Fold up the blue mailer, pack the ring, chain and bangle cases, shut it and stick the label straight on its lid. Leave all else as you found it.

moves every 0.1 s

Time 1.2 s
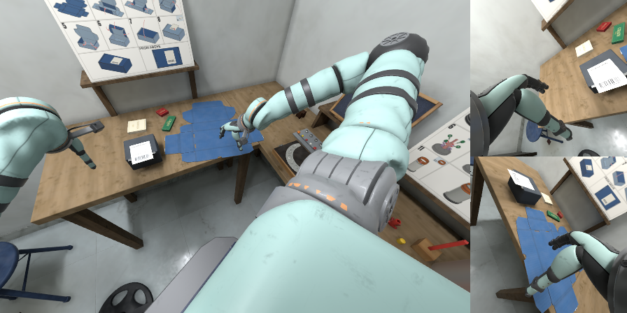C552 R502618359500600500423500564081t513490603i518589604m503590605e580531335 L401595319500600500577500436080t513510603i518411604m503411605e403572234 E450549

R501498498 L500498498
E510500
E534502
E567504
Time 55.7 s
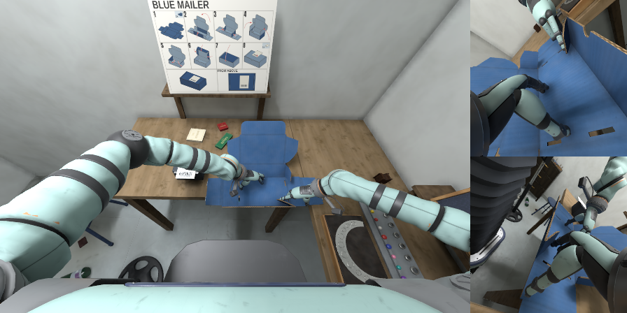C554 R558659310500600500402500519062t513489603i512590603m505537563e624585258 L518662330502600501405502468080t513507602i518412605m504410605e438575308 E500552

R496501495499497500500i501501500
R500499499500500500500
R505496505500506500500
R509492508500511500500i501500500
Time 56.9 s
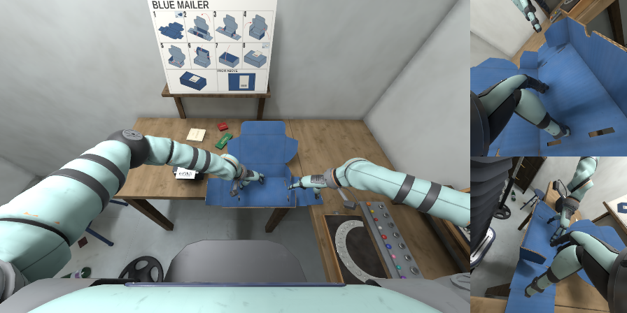C554 R563642313500600500407500536061t513489603i513589603m505537563e630573256 L518662330502600501405502468080t513506603i518412605m503410605e439574309 E500552

Lt501500500
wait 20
Lm501505502
hold
hold
hold
hold
Lm501505501
Lt501500499
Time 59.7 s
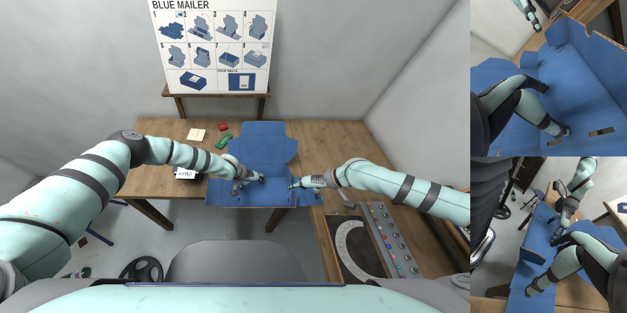C554 R563643313500600500407500536061t513489603i513589603m505537563e630573256 L518662330502600501405502468080t513506603i518412605m504410605e439574309 E500552

hold
hold
hold
Lt502500501
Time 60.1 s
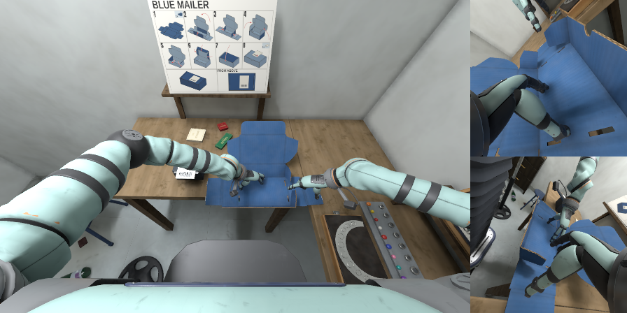C554 R563642313500600500407500536061t513489603i513589603m505537563e630572256 L518662330502600501405502468080t513507602i518412605m504410604e439574308 E500552

Lm501506503
hold
hold
hold
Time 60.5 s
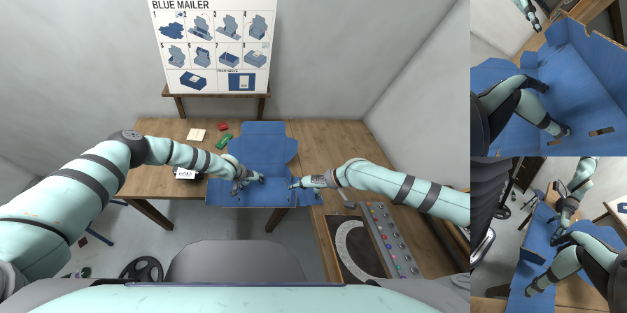C554 R563642313500600500407500536061t513489603i513589603m505537563e630572256 L518662330502600501405502468080t514507603i518412605m504410605e438574309 E500552

hold
Lm500506502
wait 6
R499499499501501500500t500501500i500498501
R500499498506506501500t500506501i499489498 Lt501500500
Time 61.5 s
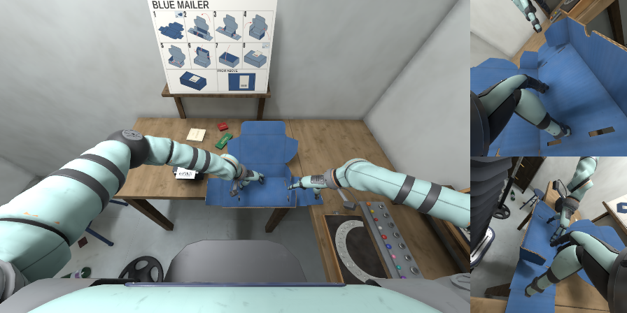C554 R563643313500600502408499538060t513490603i513588604m505537563e630573256 L518662330502600501405502469080t514507603i518412605m503410605e439574309 E500552

R501499497512511502500t500509499i500482489
R501499494518516503500t500512495i500484487
R500499493522519504500t500513488i500491490e495534442
R499499493524521505500t500512488e479555426
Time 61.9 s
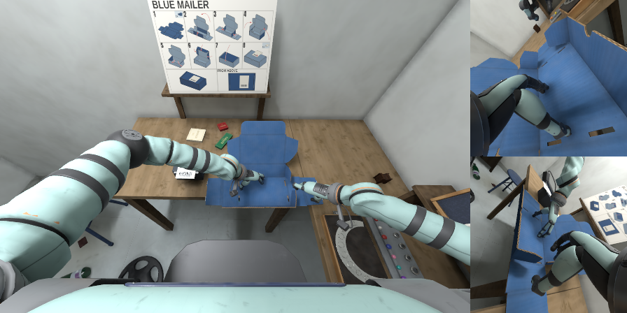C554 R563642312498596529420481557034t513506597i513569592m505537563e630579240 L518662330502600501405502469080t514507603i518412605m503410605e438574309 E500552

R502501494524523505500t500509498i500495498m500500499e459563418
R504503495522524506500t499498500i500500499m500500499e440562418
R505507495519526507500t499501499i500498500e423554426 Lm501505501
R507513495515528509500t500509496i501493499m500500499
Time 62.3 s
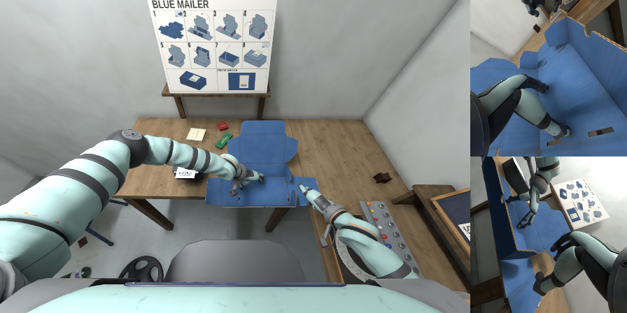C554 R565644311504583556448454572029t513509594i513566591m505537562e608604207 L518662330502600501405502468080t514507603i518412605m503410605e438574309 E500552

R508519495511528512500t500499498i500501501m500500501
R508530497507526514500t500499498i500501500m500500501
R508539499504523515500i499505501
R504539501502514510500
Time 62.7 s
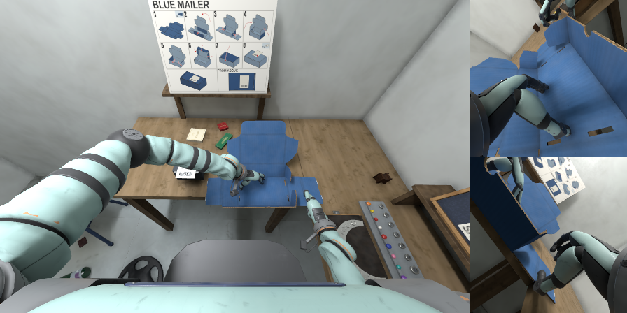C554 R569658310508579561487440579028t513510591i513567591m505537562e575615195 L518662330502600501405502468080t514506603i518412605m503410605e439574309 E500552

R500534504t500500499
R500521510
R500508515499501500500 Lm502507502
R500501518
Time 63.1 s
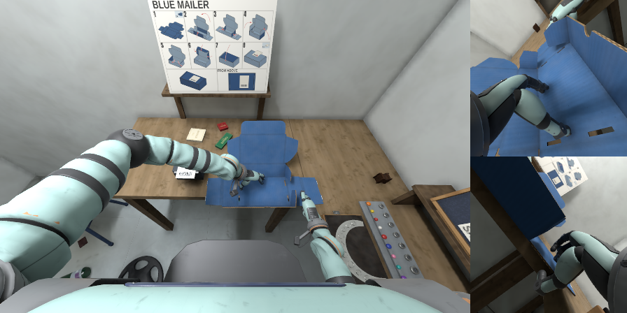C554 R569666315508579561489440579029t513511591i513568592m505537562e570618201 L518662330502600501405502468080t514507603i518412605m503410605e439574309 E500552

R499497517500499499500
R499490512499494495500
R500485506498490492500 Lm501507503
R502485501499488492500
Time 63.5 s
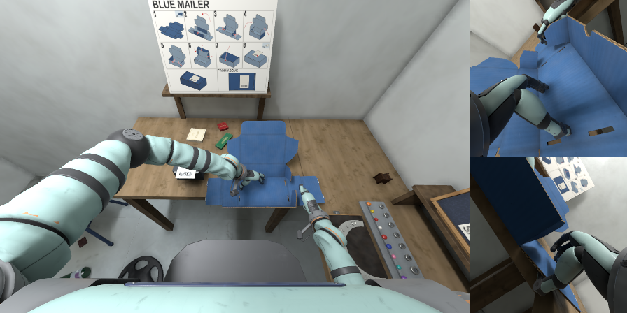C554 R569662319509579561476442578029t513510591i513568592m505537562e577619205 L518662330502600501405502468080t514506603i518412605m504410605e439574309 E500552

R503485500499487493500
R504479501499483491500
R504472501499478489500
R499470501499476488500
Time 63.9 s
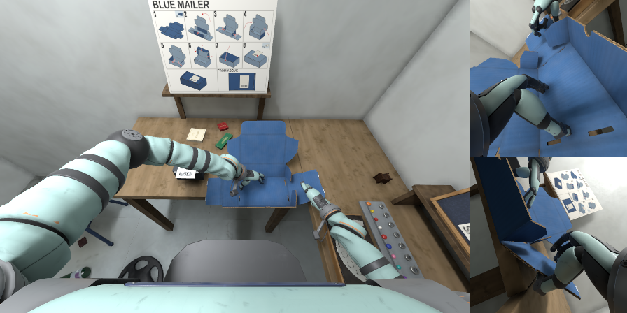C554 R570653319504579562447449568029t513510591i513568592m505537562e601610210 L518662330502600501405502468080t514507603i518412605m504410606e438574309 E500552

R492471501499476487500
R483475500499478486500 Lt500499500
R476480499499479487500
R471485498499481487500t499501500
